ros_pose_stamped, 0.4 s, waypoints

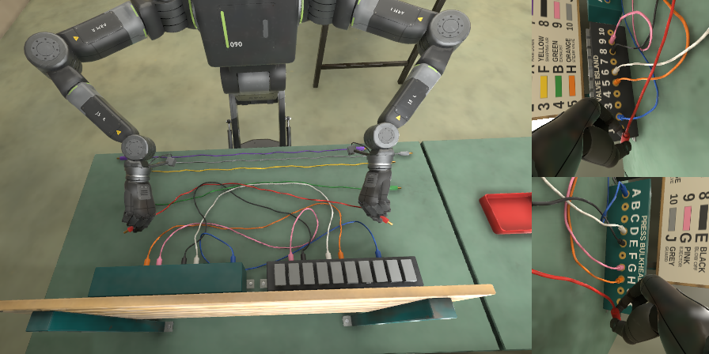R 553 -349 90, 42 -59 -69, 82 57 1, 2, tips 15 35 124, 16 59 125, 7 45 62, -10 43 56, -22 42 51. L 561 345 89, 53 48 -70, -68 74 -1, 2, tips 16 -35 124, 16 -57 126, 7 -45 62, -10 -43 56, -22 -42 51. Base. Camera 832 32 809, -50 -1 -87, 4 100 -3
right_pose: {position: {x: 0.5532, y: -0.3493, z: 0.0902}, orientation: {x: 0.429, y: 0.814, z: -0.176, w: 0.350}}
right_gripper: {position: 0.0019}
right_thumb: {thumb_x: 0.0150, thumb_y: 0.0351, thumb_z: 0.1241}
right_index: {index_x: 0.0159, index_y: 0.0586, index_z: 0.1254}
right_middle: {middle_x: 0.0069, middle_y: 0.0454, middle_z: 0.0625}
right_ring: {ring_x: -0.0103, ring_y: 0.0430, ring_z: 0.0556}
right_little: {little_x: -0.0219, little_y: 0.0417, little_z: 0.0510}
left_pose: {position: {x: 0.5612, y: 0.3452, z: 0.0888}, orientation: {x: -0.337, y: 0.858, z: 0.135, w: 0.364}}
left_gripper: {position: 0.0015}
left_thumb: {thumb_x: 0.0163, thumb_y: -0.0346, thumb_z: 0.1241}
left_index: {index_x: 0.0158, index_y: -0.0570, index_z: 0.1257}
left_middle: {middle_x: 0.0067, middle_y: -0.0452, middle_z: 0.0625}
left_ring: {ring_x: -0.0105, ring_y: -0.0434, ring_z: 0.0557}
left_little: {little_x: -0.0219, little_y: -0.0419, little_z: 0.0510}
base: {forward: 0.0000, left: 0.0000, turn_left: 0.000}

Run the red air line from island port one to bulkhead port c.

right_pose: {position: {x: 0.5858, y: -0.2810, z: 0.0912}, orientation: {x: 0.302, y: 0.870, z: -0.119, w: 0.371}}
right_gripper: {position: 0.0000}
right_thumb: {thumb_x: 0.0160, thumb_y: 0.0471, thumb_z: 0.1206}
right_index: {index_x: 0.0179, index_y: 0.0471, index_z: 0.1218}
right_middle: {middle_x: 0.0068, middle_y: 0.0456, middle_z: 0.0626}
right_ring: {ring_x: -0.0105, ring_y: 0.0435, ring_z: 0.0560}
right_little: {little_x: -0.0211, little_y: 0.0409, little_z: 0.0516}
left_pose: {position: {x: 0.5936, y: 0.3490, z: 0.0896}, orientation: {x: -0.229, y: 0.892, z: 0.088, w: 0.380}}
left_gripper: {position: 0.0000}
left_thumb: {thumb_x: 0.0178, thumb_y: -0.0560, thumb_z: 0.1156}
left_index: {index_x: 0.0203, index_y: -0.0356, index_z: 0.1161}
left_middle: {middle_x: 0.0067, middle_y: -0.0444, middle_z: 0.0631}
left_ring: {ring_x: -0.0103, ring_y: -0.0431, ring_z: 0.0555}
left_little: {little_x: -0.0212, little_y: -0.0410, little_z: 0.0516}
base: {forward: -0.0001, left: 0.0000, turn_left: 0.000}
